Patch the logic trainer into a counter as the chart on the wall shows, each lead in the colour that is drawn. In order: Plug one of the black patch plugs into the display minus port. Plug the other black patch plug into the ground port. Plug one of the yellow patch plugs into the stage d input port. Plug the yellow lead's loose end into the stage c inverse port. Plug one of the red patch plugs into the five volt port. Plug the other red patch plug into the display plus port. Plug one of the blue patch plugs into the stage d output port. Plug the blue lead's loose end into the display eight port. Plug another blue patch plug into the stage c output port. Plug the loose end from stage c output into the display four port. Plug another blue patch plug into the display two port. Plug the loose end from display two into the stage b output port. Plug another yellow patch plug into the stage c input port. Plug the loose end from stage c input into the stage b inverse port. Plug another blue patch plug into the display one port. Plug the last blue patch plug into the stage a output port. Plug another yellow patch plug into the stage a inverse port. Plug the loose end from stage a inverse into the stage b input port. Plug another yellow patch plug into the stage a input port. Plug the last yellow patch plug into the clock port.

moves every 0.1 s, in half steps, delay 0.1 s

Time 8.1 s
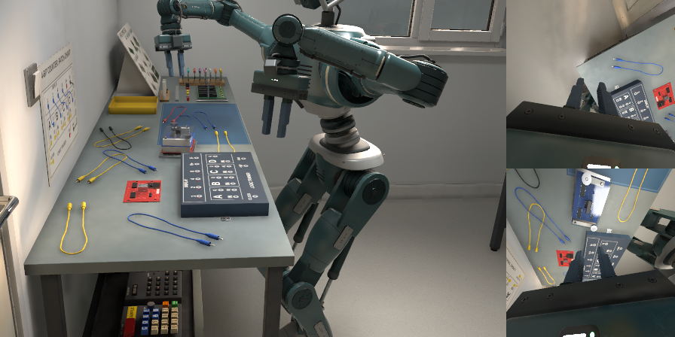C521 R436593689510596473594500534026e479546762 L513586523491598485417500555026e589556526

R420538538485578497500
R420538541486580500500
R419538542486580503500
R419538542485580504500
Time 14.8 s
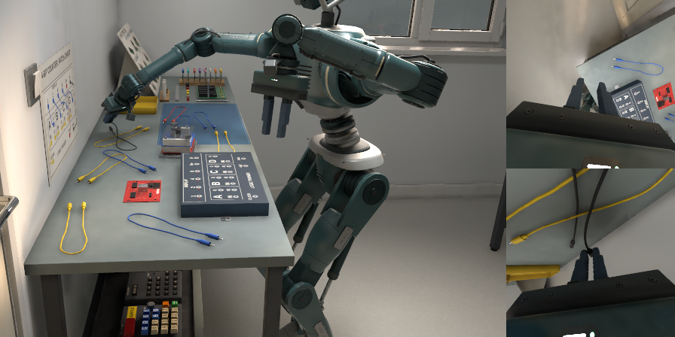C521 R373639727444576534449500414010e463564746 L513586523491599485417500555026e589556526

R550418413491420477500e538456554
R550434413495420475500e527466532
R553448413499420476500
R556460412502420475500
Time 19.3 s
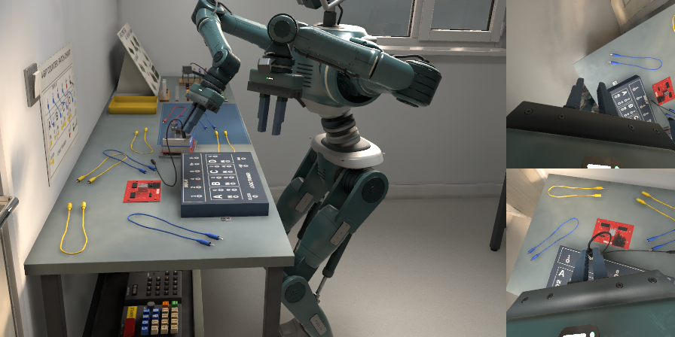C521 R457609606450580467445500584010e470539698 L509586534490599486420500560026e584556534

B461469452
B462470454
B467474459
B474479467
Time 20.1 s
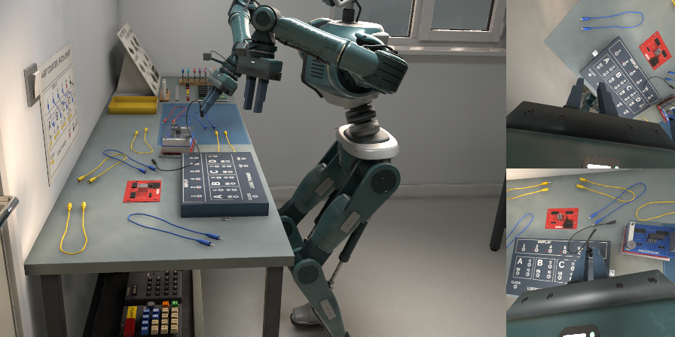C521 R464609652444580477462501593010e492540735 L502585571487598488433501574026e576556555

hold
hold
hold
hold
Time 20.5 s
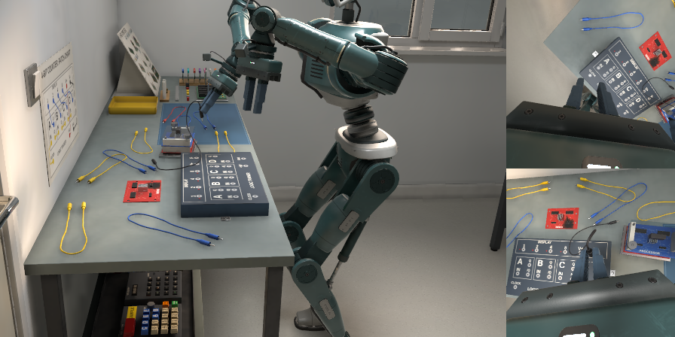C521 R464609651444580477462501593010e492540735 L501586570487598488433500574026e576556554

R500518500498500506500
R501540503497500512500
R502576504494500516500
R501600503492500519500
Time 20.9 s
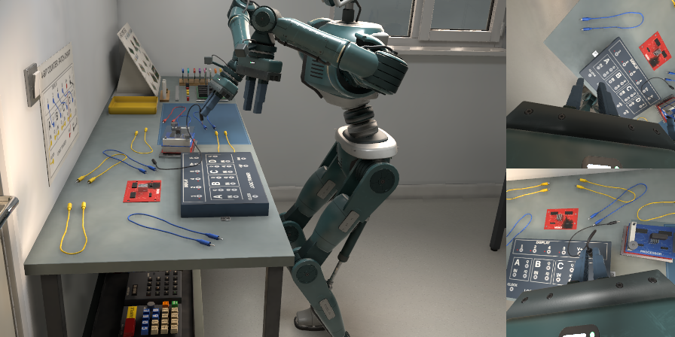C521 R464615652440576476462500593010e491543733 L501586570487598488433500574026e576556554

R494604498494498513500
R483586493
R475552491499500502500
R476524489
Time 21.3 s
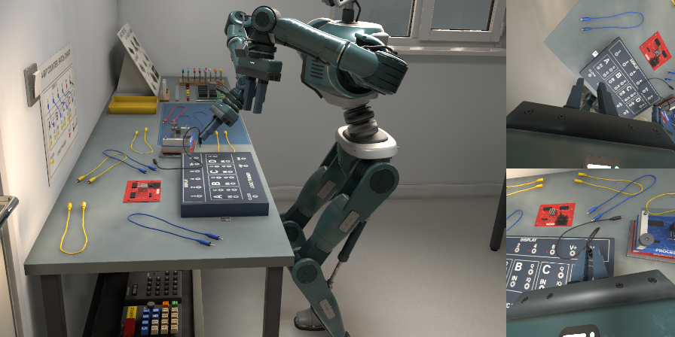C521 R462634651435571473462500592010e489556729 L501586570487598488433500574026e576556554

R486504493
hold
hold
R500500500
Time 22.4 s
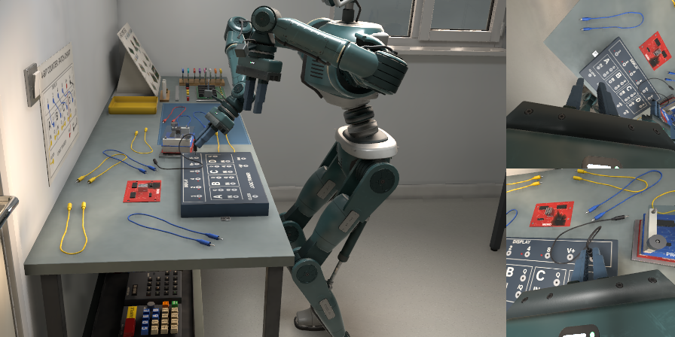C521 R461637649435571473462500592010e489558727 L501586570487598488433500574026e576556554

R499512502
R500512500
R500508500
hold
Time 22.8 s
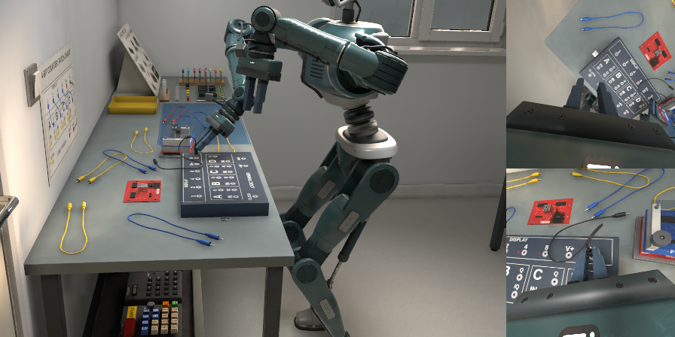C521 R461640650435571473462500592010e489559727 L501586570487598488433500574026e576556554

hold
R500504500
R500506500
R500508500
R500512500
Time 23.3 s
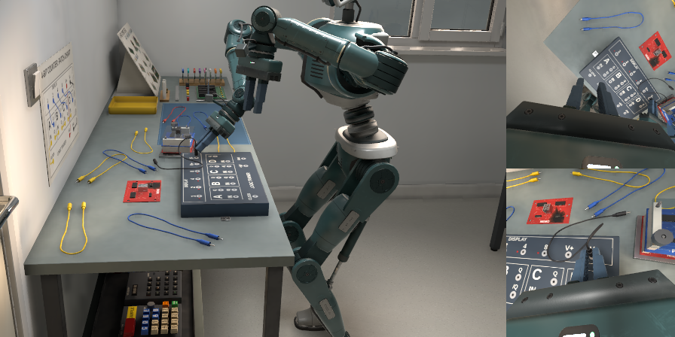C521 R461640650435571473462500592010e489560727 L501586570487598488433500574026e576556554

R502514501
R502516501
R502518501
R502520501
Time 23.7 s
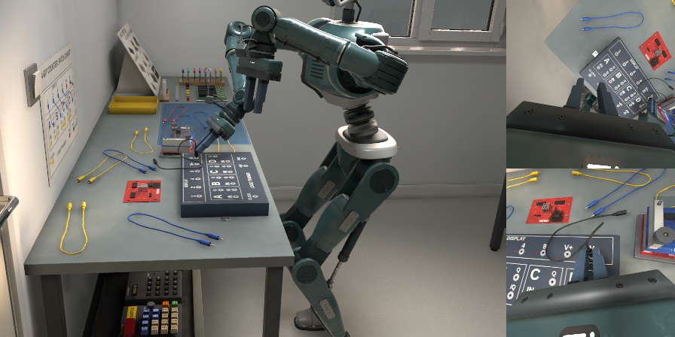C521 R461642650434570472462500592010e489561727 L502586570487598488433500574026e576556554

R502520501
R502524501
R503528502
R503534502
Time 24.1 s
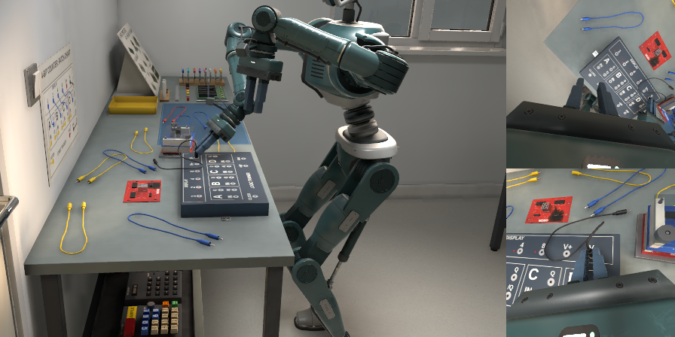C521 R461642650433569472462500592010e489562726 L502585571487598488433500574026e576556554

R498502499502500497500
hold
R498498499
hold
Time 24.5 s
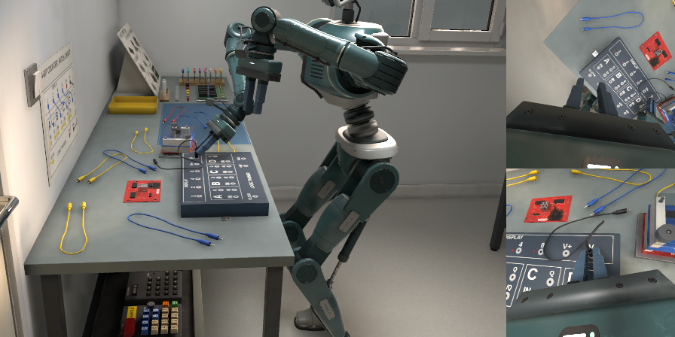C521 R461643650434570473462500592010e489562726 L501586570487599488433500574026e576556554

hold
R498498499500500500500
R500498500501500498516
hold
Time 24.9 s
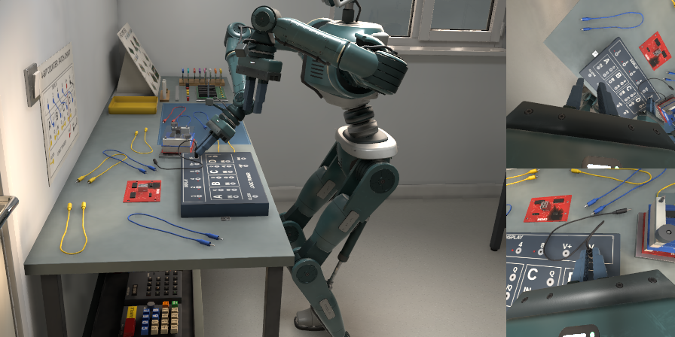C521 R461643650434570473462500592018e489562726 L501586570487598488433500574026e576556554

R500500500
hold
R506496502
R519482508
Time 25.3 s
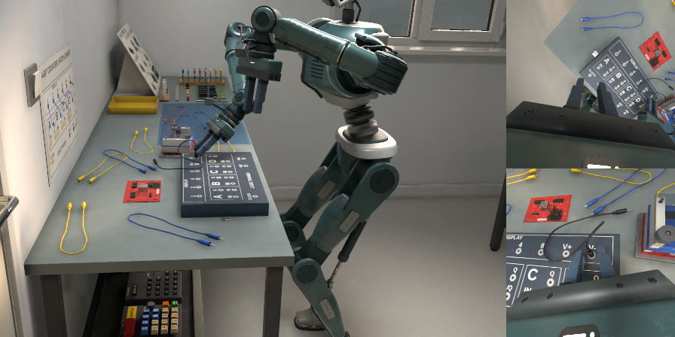C521 R461642650434571473462500592026e489561726 L501586570487598488433500574026e576556554

R534460518499500497500
R553436535499502497500
R554422563502510494500
R536422594505518489500
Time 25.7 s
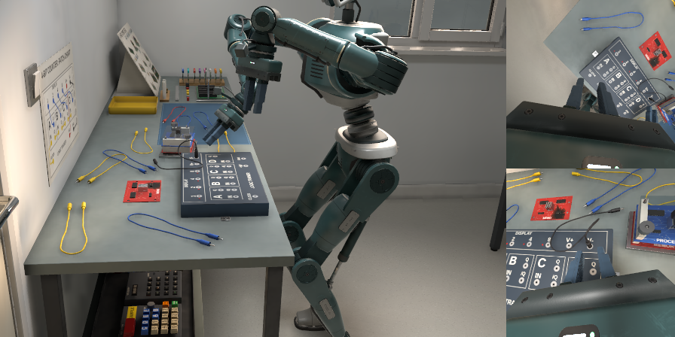C521 R471631657435572474464501593026e489552733 L501586570487599488433500574026e576556554

R514434620507524483500
R504452635506528480500
R500468641506528480500
R500480644506528480500
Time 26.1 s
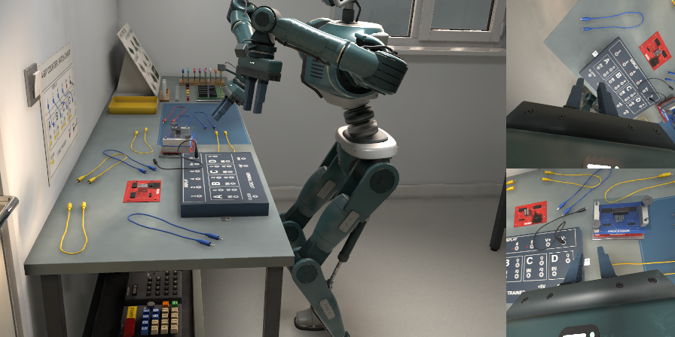C521 R473620683442580488481501598026e491541755 L501586570487599488433500574026e576556554

R501488647503530481500e539480626
R502494645502530479500
R503496644502528479500
R504498646502528479500
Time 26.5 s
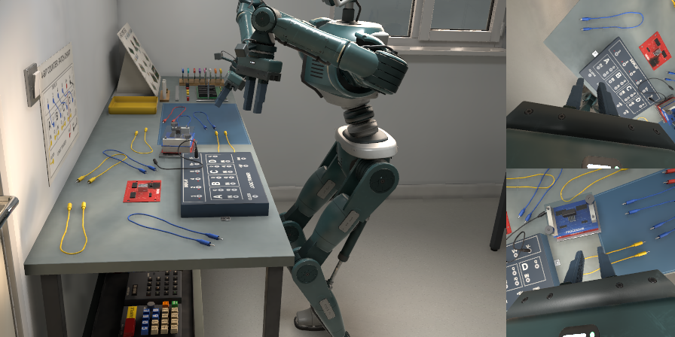C521 R473617713452588500501500600026e501539782 L501586570487599488433500574026e576556554

R502500645500528478500
R503500644497528479500
R502498641496528481500e599556604
R502496641498528482500e600560588
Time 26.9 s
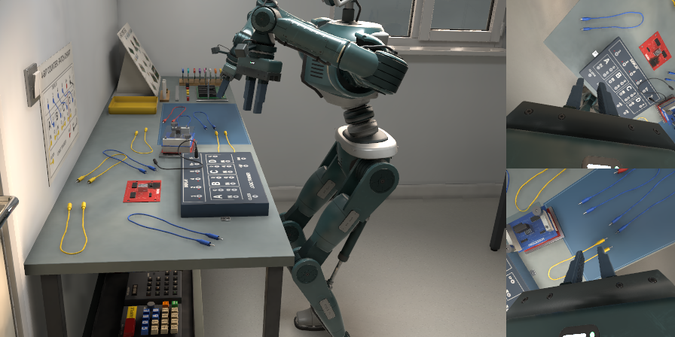C521 R473617742466594507521501598026e520548806 L501586570487599488433500574026e576556554

R502494641496528481500e596562569
R501492640495526482500e592560554
R502490631495524482500
R501488614496522485500
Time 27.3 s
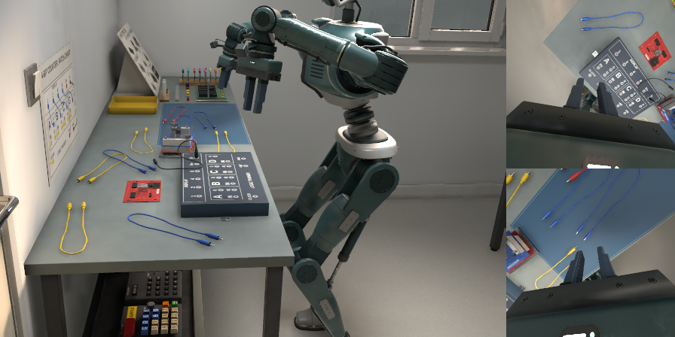C521 R474615771480598508538500592026e540560818 L501586570487598488433500574026e576556554

R499488588498516489500
R499492559499510494500
R500496533499506497500
R500498514
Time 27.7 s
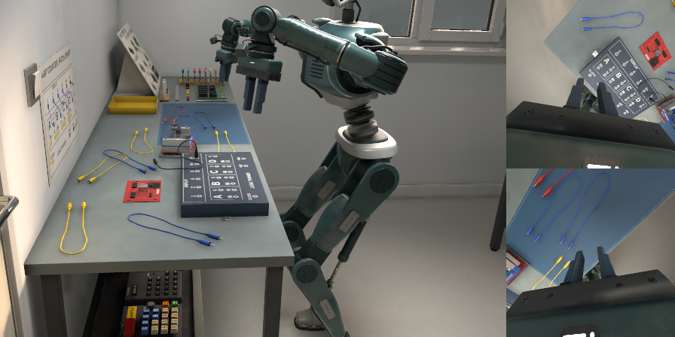C521 R474613785486599508547500589026e546563820 L501586570487598488433500574026e576556554

hold
hold
L489510512502494497500
L478522529507486493500
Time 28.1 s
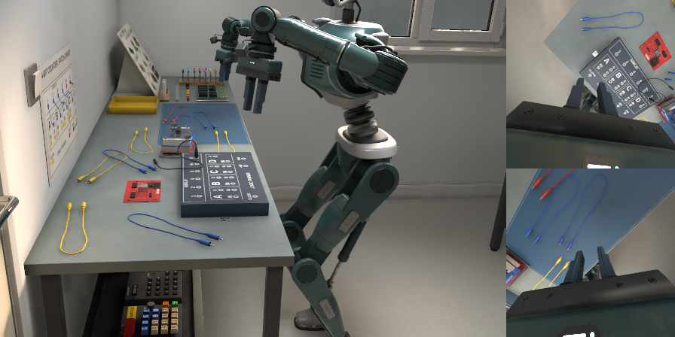C521 R474613785486599508547499588026e546564820 L501586571488599489432500573026e575555554

L456540555516474487500
L439552577521462483500
L424556593527456482500
L419552600528454483500e392466539
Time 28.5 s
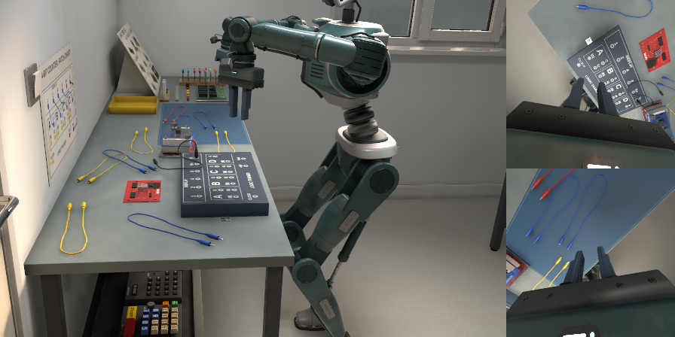C521 R474613785486599508547499588026e546563820 L489596586501600501416500555026e559546559

L414550604532454485500e395476546
L410548606532454488500
L409544605533456491500
L408542607533456493500
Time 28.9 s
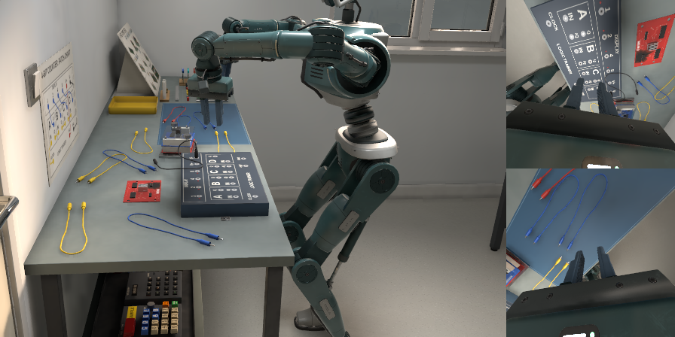C521 R474613785486599508547499588026e546564820 L471606607507597524403501526026e538544569

L408542607533456498500
L407544604533456500500e431534546
L405548603532456502500
L405552600533456505500
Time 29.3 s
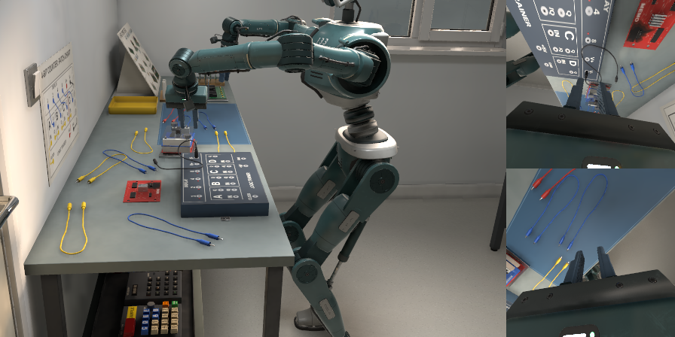C521 R474613785486599508547499589026e546563820 L452616629498588547400501495026e523552579

L409558598532458507500
L410566592529460507500
L417580582525466509500
L427592569521470509500
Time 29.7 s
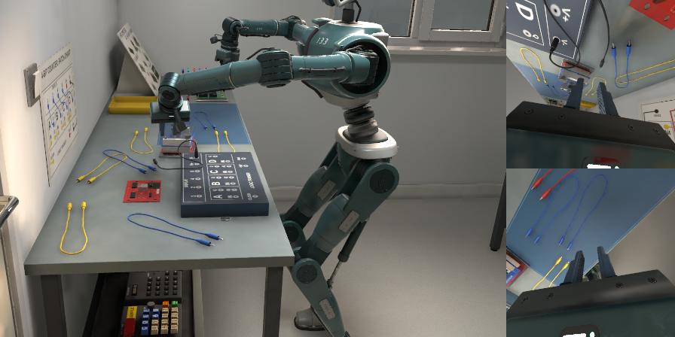C521 R474613785486599508547499589026e546563820 L435630648480577561405501468026e513566589

L447594551516478508500
L463584533510484507500
L480562516
L491540506502496504500
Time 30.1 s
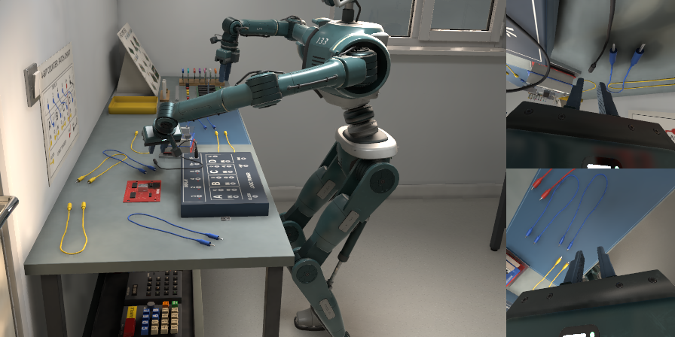C521 R474613785486599508547499589026e546563820 L427647656471571564410501457026e509580598

L497518501
hold
hold
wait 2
L499502502500502500500
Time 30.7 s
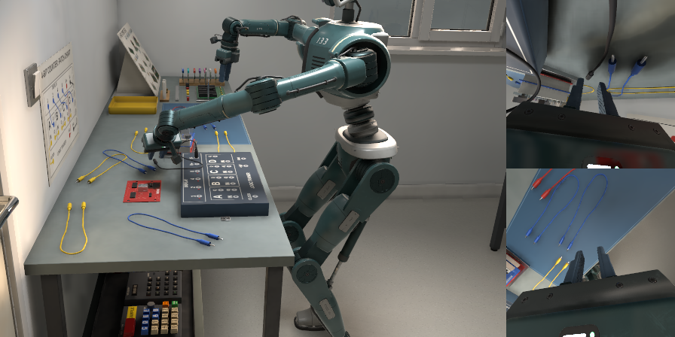C521 R474613785486599508547499589026e546563820 L426649656469571564410500457026e509582599

L497502505500506500500
L496504509498508499500
L495504511500508500500
L498504513500508500500
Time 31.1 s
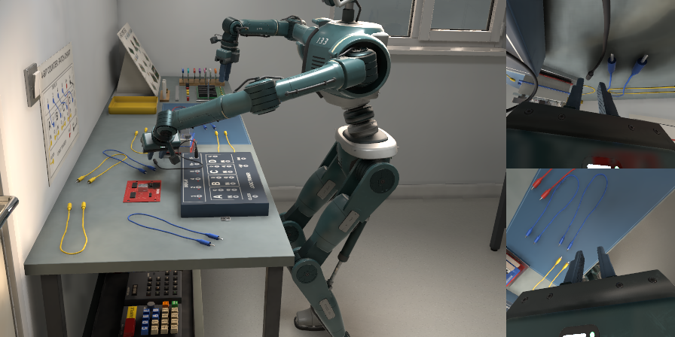C521 R474613785486599508547499588026e546563820 L426650658472571565408500461026e508583602

L498506511500508500500
L498504511500508500500
L498504511500508500500
L497504508500506500500
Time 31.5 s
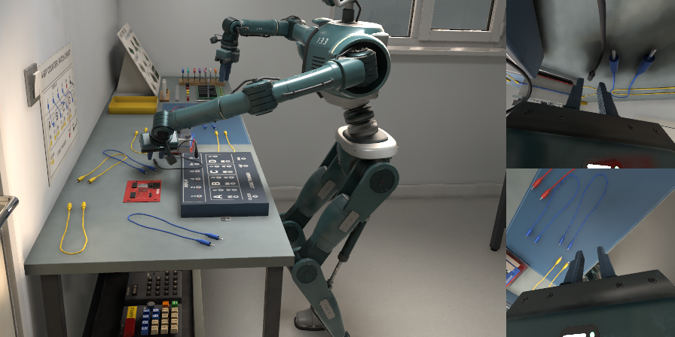C521 R474613785486599508547499589026e546563820 L425651660476571566406500467026e507585607

L498510503
L501512503
L500512500
L500512500
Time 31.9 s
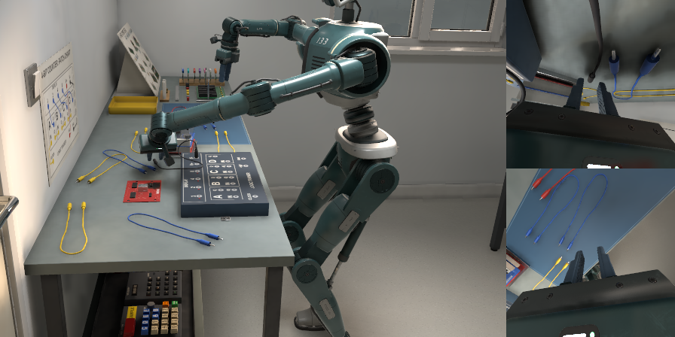C521 R474613785486599508547499589026e546563820 L425653661477571567405500468026e506587609

L500512500
L500512500
L500512500
L500512500
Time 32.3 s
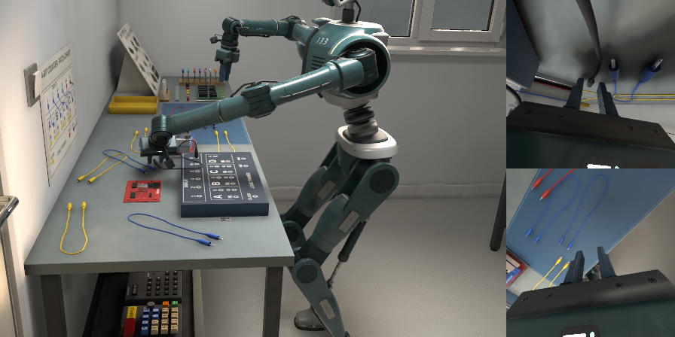C521 R474613785486599508547499589026e546563820 L425655661477571567405500468026e506589611

L500500500
hold
hold
hold
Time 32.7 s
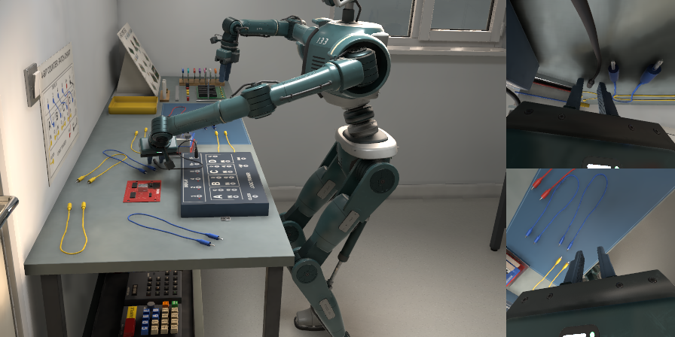C521 R474613785486599508547499589026e546563820 L425655661477571567405500468026e506589611

hold
hold
L500500500500500500474
hold
hold
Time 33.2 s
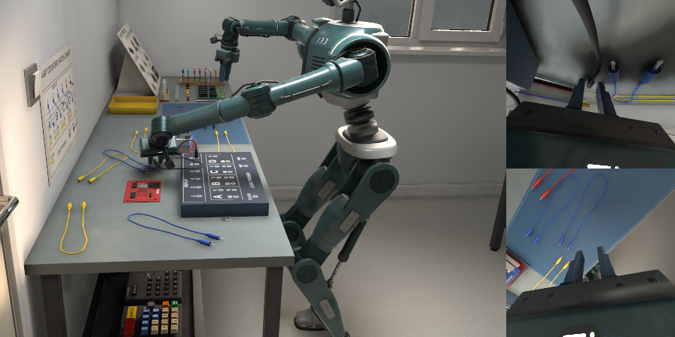C521 R474613785486599508547499589026e546563820 L425655661477571567405500468013e506589611

hold
hold
hold
L500494500
L501478498
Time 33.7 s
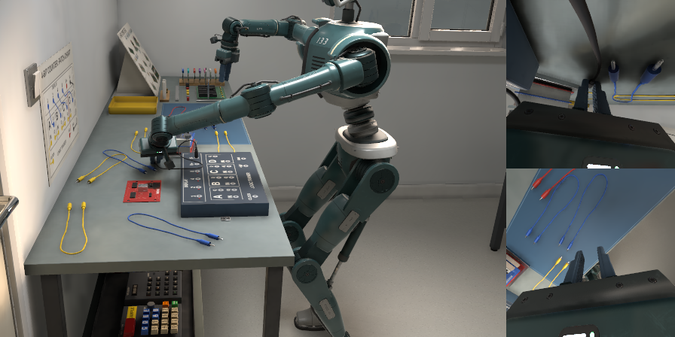C521 R474613785486599508547499589026e546563820 L425654661477571567405500468009e507588610

L506458484498504499500
L522438457495510497500
L536420438488522497500
L547396447479540496500
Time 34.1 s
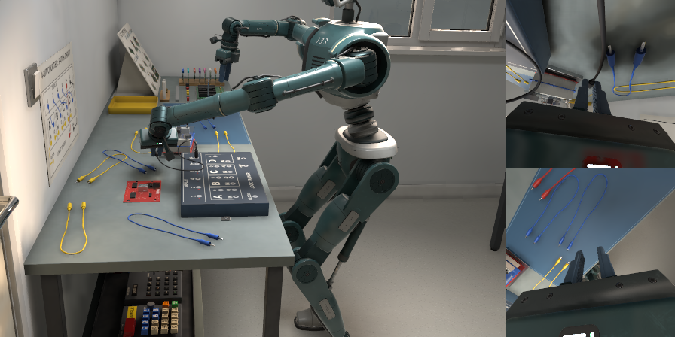C521 R474613785486599508547499589026e546563820 L429643653483574565403500474009e508579600

L550384468472556496500
L554394480463566497500
L555418482460570502500
L555442479461572508500
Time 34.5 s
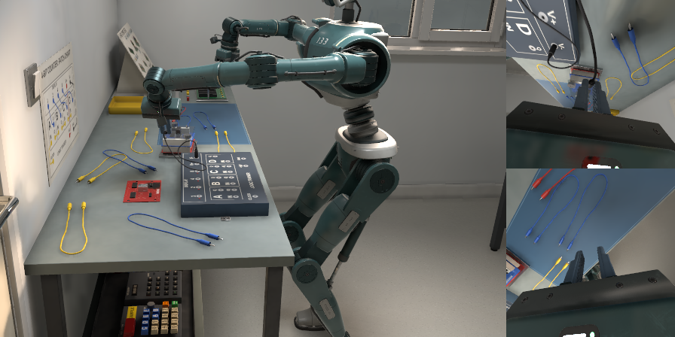C521 R474613785486599508547499588026e546563820 L440622648508588547402499518009e507563601

L554462476462572511500e504438508
L552476477463572516500e511442495
L549482477467572521500e519444482
L547490476471572526500
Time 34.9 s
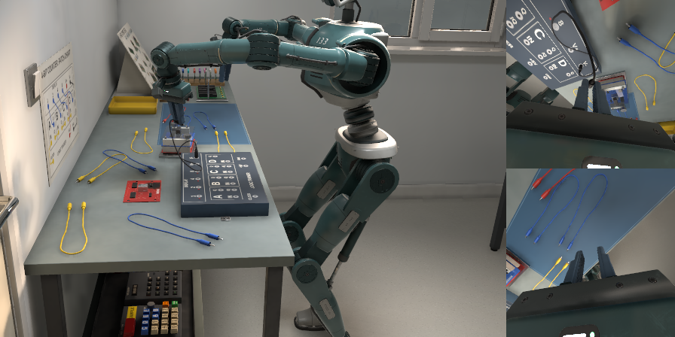C521 R474613785486599508547499589026e546563820 L451615642512598513428499569009e509551599

L546496478474570528500
L542498480477570531500
L542498484482570534500
L540498486487570537500
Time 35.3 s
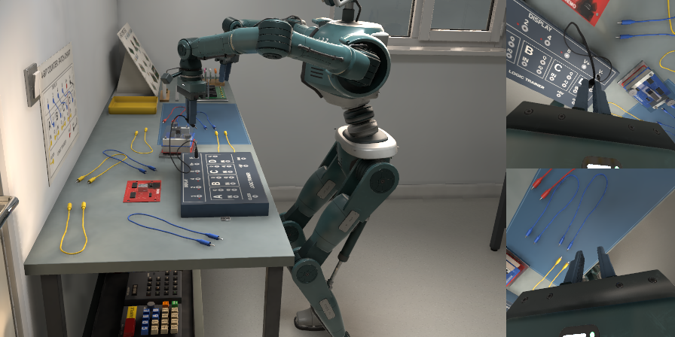C521 R474613785486599508547499589026e546563820 L459615639493600498465500594009e517543590

L541498489492570538500e558484435
L542496492499570538500e565494431
L544494495503570538500
L545490497508570539500
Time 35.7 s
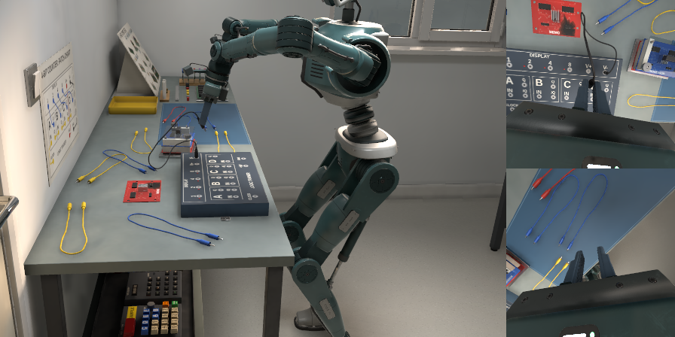C521 R474613785486599508547499589026e546563820 L468614637465594506515499599009e530542575

L545486497510566535500
L542484499512558529500
L535486502512548522500
L523490501510534514500
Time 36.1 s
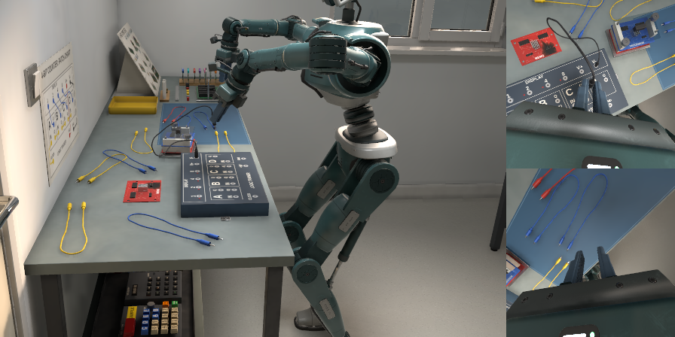C521 R474613785486599508547499589026e546563820 L476610636453583531555500584009e548550562

L514494500506518509500
L506498502502508504500
hold
hold
